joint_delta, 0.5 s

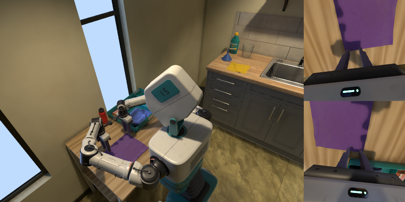R joints 94 6 -103 57 -78 83 -41, 560 -39 73, -3 0 -100, 100 0 -3, 38. L joints 100 25 -111 71 106 -79 -46, 553 170 73, -5 0 -100, -100 -3 5, 38. Torso joints 329. Base. Camera -289 524 1132, 55 -56 -62, -75 -66 -7

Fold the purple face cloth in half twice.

R449423497310495497392500 L441440511355495502429500 B500500500
